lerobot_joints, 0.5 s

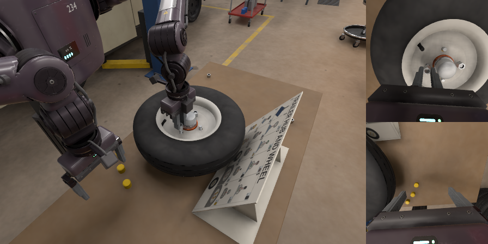R joints 133 66 -133 136 -76 10 -11, 338 -261 221, -1 1 -100, -25 -97 -1, 110. L joints 106 11 -113 97 -68 13 154, 443 2 178, 0 0 -100, 37 93 0, 18. Torso joints 785. Base. Camera 624 -442 664, -25 66 -71, 95 32 -4
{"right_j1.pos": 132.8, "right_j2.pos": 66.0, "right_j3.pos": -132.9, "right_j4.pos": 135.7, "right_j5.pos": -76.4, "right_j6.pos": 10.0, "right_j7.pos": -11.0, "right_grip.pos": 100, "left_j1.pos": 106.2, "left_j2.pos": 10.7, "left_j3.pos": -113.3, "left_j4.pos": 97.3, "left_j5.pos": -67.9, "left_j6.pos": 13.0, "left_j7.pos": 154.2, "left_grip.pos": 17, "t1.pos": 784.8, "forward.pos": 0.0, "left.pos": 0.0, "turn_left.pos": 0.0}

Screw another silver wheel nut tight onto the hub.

{"right_j1.pos": 132.8, "right_j2.pos": 66.0, "right_j3.pos": -132.9, "right_j4.pos": 135.7, "right_j5.pos": -76.4, "right_j6.pos": 10.0, "right_j7.pos": -11.1, "right_grip.pos": 100, "left_j1.pos": 105.6, "left_j2.pos": 10.5, "left_j3.pos": -113.6, "left_j4.pos": 96.9, "left_j5.pos": -67.6, "left_j6.pos": 12.6, "left_j7.pos": 154.0, "left_grip.pos": 8, "t1.pos": 784.8, "forward.pos": 0.0, "left.pos": 0.0, "turn_left.pos": 0.0}
